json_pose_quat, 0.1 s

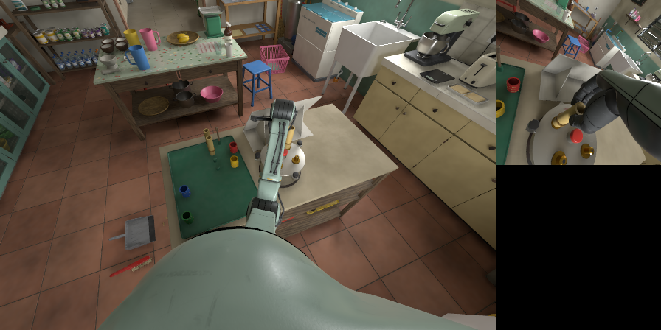R 704 -230 1035, 1 0 -100, 94 -35 1, 21, tips 20 35 148, 32 73 150, 8 76 150, -13 52 68. Base. Head -9 54. Camera 102 -12 1653, 58 -10 -81, -16 -99 0
{"arm": {"position": [0.704, -0.230, 1.035], "rotation": [0.001, 0.821, 0.571, 0.004], "gripper": 0.021, "thumb": [0.020, 0.035, 0.148], "index": [0.032, 0.073, 0.150], "middle": [0.008, 0.076, 0.150], "ring": [-0.013, 0.052, 0.068]}, "base": [0.000, 0.000, 0.000], "head": [-0.164, 0.942]}

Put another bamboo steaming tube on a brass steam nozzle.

{"arm": {"position": [0.704, -0.230, 1.033], "rotation": [0.001, 0.821, 0.571, 0.005], "gripper": 0.006, "thumb": [0.023, 0.064, 0.138], "index": [0.028, 0.058, 0.145], "middle": [0.007, 0.062, 0.144]}, "head": [-0.162, 0.942]}
